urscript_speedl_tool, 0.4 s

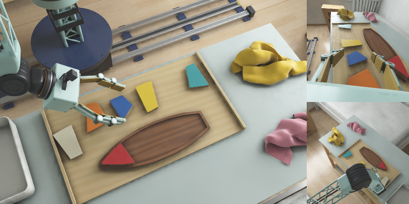R -81 949 464, 81 58 5, 6 0 -100, 114. Camera 1804, 3 89 45, 100 -4 0

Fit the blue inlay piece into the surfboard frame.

speedl(in_tool([-0.023, -0.001, 0.024, 0.00, 0.00, 0.00]), a=5)
rq_move(89)
